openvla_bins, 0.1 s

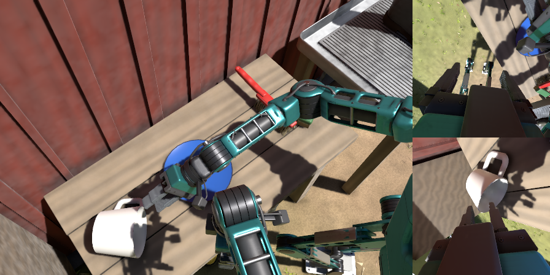R -133 168 940, -75 59 31, 57 32 76, 36. L 45 212 773, 0 48 87, 11 -87 48, 94. Camera 1050, 0 -48 -87

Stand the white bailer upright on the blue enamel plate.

128 135 126 129 117 135 98 128 128 128 128 128 128 255
